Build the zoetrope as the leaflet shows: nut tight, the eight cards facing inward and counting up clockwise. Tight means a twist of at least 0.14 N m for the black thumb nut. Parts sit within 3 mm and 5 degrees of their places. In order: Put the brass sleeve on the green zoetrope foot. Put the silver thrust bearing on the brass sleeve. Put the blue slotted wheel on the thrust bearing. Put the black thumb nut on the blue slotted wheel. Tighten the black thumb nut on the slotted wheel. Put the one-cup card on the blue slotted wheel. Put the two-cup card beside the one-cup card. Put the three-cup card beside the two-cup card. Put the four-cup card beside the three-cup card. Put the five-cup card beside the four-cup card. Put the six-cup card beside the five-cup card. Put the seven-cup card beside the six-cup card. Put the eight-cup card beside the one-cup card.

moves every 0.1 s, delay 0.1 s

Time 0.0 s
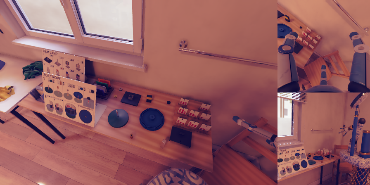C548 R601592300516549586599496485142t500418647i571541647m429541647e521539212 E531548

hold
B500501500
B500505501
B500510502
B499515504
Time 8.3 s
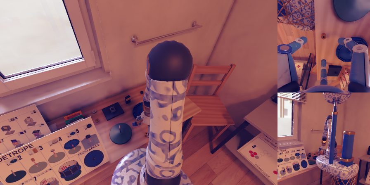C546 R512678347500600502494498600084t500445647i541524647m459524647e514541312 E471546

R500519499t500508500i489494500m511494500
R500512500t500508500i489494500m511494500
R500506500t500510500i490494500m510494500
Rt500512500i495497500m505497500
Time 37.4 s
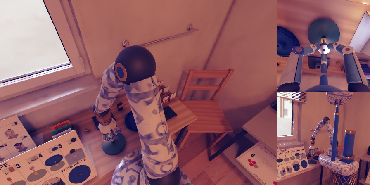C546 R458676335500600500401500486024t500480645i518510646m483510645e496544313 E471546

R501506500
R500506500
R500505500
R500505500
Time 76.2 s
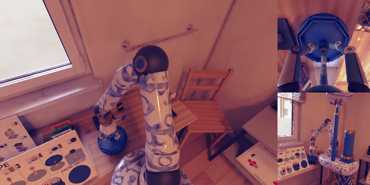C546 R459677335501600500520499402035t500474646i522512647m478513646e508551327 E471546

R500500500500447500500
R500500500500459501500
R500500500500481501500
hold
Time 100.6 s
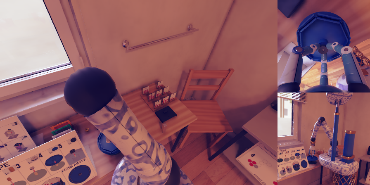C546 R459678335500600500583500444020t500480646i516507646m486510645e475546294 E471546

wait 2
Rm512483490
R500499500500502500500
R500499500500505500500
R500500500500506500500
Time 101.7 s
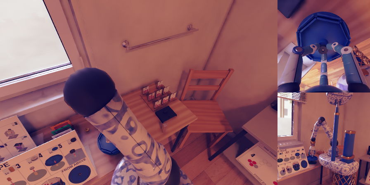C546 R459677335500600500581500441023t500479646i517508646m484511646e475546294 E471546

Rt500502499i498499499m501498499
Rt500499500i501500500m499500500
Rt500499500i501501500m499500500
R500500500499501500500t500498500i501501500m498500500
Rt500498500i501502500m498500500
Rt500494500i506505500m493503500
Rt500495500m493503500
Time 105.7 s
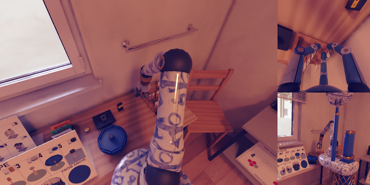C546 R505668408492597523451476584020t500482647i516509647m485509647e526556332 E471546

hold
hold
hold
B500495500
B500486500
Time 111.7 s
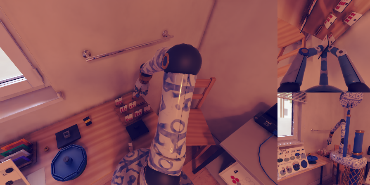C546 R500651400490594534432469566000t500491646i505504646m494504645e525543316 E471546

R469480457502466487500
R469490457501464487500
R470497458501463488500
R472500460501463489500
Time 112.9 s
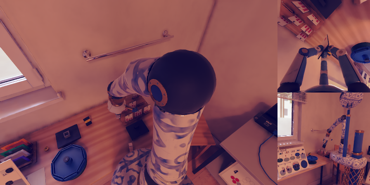C546 R466646350484595526438511422000t500491646i505504646m494504645e513532284 E471546

R478500469503463494500
R477500468503462494500e487500478
R477499469503462495500
R477499468504463495500
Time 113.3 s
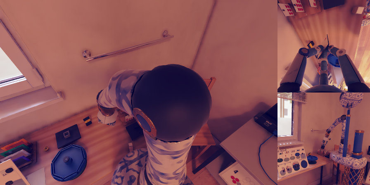C546 R456645336480596522491520402000t500491646i505504646m494504645e508532274 E471546

R477499468504463496500
R476499467504462496500
R476499467503462496500
R474499467502463496500
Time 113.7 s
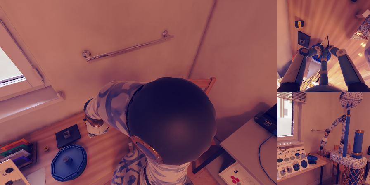C546 R446645321477596516546526415000t500491646i505504646m494504645e508532270 E471546

R472499466502463497500
R472499466502465497500
R473499467503469497500
R476500471503474497500
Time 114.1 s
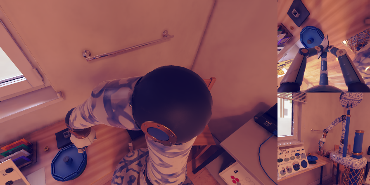C546 R435645306476597508583525450000t500491646i505504646m494504645e508532279 E471546

R479500475503480498500
R485500481502486499500
R491499487501491500500
R496499494
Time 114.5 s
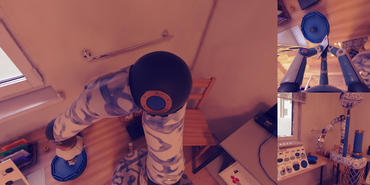C546 R428645297477597507593524472000t500491646i505504646m494504645e506533287 E471546

hold
hold
hold
hold
hold
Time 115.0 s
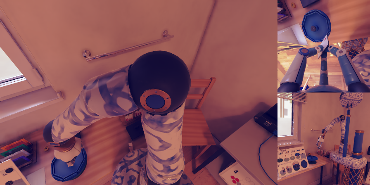C546 R428645297477597506593524472000t500491646i505504646m494504645e506534287 E471546

hold
R500501501
hold
R500500500
hold
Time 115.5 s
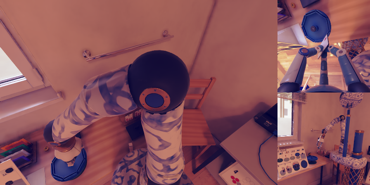C546 R428645297477597506593524472000t500491646i505504646m494504645e506534288 E471546

hold
R495503500498499494500
R489507501497499488500
R486516503496500485500
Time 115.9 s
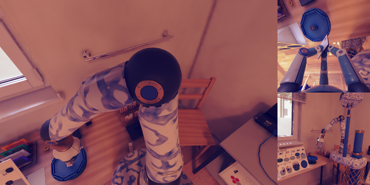C546 R426647297485599503595515473000t500491646i505504646m494504645e501537297 E471546

R488524502497501486500
R494528501498500491500
R498528500
R501523500
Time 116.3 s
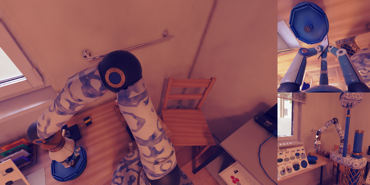C546 R423658298500600500596500472000t500491646i505504646m494504645e487546310 E471546

R500518499
R500512500
R501507500
hold
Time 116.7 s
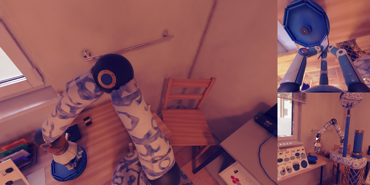C546 R423664297500600500596500472000t500491646i505504646m494504645e483548311 E471546

R500500500
hold
R500500500
hold
R500501500
R500502500501501500500
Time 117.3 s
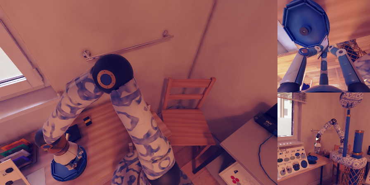C546 R423665297499600500596501472000t500491646i505504646m494504645e483548311 E471546

R501504500
R501505500
R500505500
R500505500
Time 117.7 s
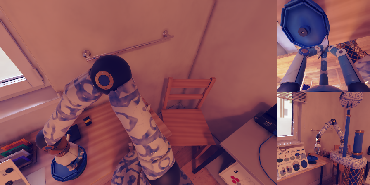C546 R423667297499600501596501471000t500491646i505504646m494504645e482549311 E471546

R500505500
R500505500
R500505500
R500503500
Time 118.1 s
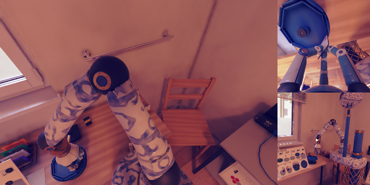C546 R423669297499600501596501471000t500491646i505504646m494504645e480550312 E471546

R500502500
R500502500
hold
hold
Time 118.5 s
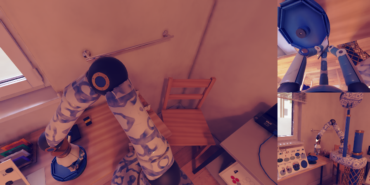C546 R423670297499600501596501471000t500491646i505504646m494504645e480550312 E471546

hold
Rt500511494i487492491m512492492
R500500500500499501500t500499500i499500500m501500500
Ri501500500m499500500
R500499500500501500500t500499500i501501500m499501500
Rt500499499i501501499m499501499
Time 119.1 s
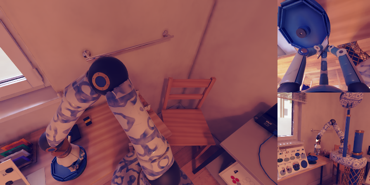C546 R423670297499600501596502472003t500488647i507505647m493505646e480550312 E471546

R500498500t500498499i502501499m498501499
R500491500t500493499i507503499m494503500
R501483501500501501500t500493500i508503500m493503501
R508476506500506503500t500496501
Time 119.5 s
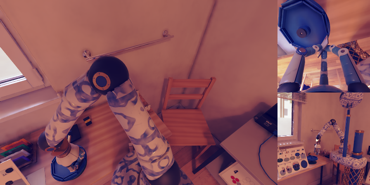C546 R423667297498600501596502471012t500484646i510507645m489507645e483548311 E471546

R516473513501513507500
R526483522503522513500
R533495529503529517500i501500501
R535501532501533515500
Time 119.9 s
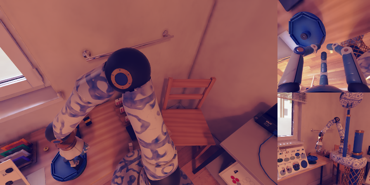C546 R431659305484599506584517448019t500482647i515509646m485509646e499537298 E471546

R534502533499536511500
R532503532497537506500
R530502531495538503500
R528501530494538502500
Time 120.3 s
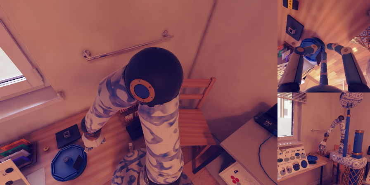C546 R445660319475596515542524413020t500482647i516509647m485509646e506534292 E471546

R528501529494538502500
R527501528495538503500
R526501528496537504500
R526501527496537505500
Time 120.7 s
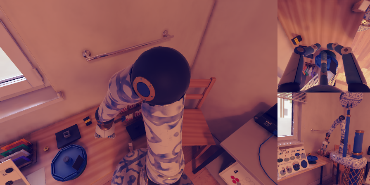C546 R457661332480596519486516402020t500482647i516509647m485509646e508534292 E471546

R527502527497538505500
R526502527497538505500
R525501527497537506500
R526500528497537506500
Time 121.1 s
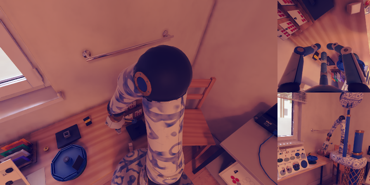C546 R469662344484596523434507425020t500482647i516509647m485509646e509535295 E471546

R527501529498538506500
R527501529498538506500
R527501529498537507500
R528501530498537507500
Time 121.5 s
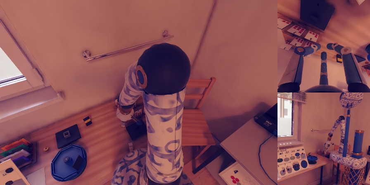C546 R481662357488596527404496473020t500482647i516509647m485509646e510536299 E471546

R529502532499537507500
R531502533499538508500
R532502534499538508500
R534503536499537507500
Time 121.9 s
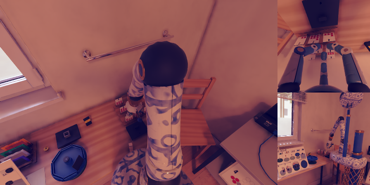C546 R494663371493595530406484530020t500482647i516509647m485509646e511539307 E471546

R533505537498535506500
R531507536491530504500
R526510533483524502500e496524540
R520516528480519500500
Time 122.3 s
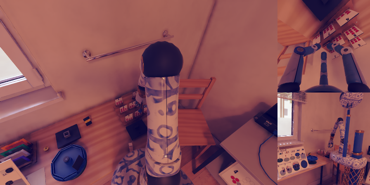C546 R508666387499598521433483572020t500482647i516509647m485509646e511546321 E471546

R514522521483516500500
R509527512490510500500
R504528504496504500500
R500524500
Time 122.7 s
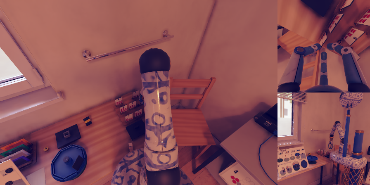C546 R514676393500600500448501586020t500482647i516509647m485509646e510559335 E471546

R499520500
R500514500
R500509500
hold
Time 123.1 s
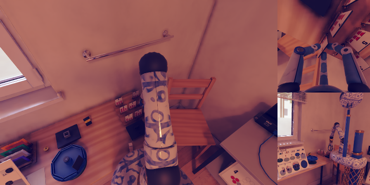C546 R514684393500600499449501586020t500482647i516509647m485509646e510562338 E471546

R500501500
R500500500
hold
Rt500504500i497498500m502499501
Rt500506500i495497500m503498501
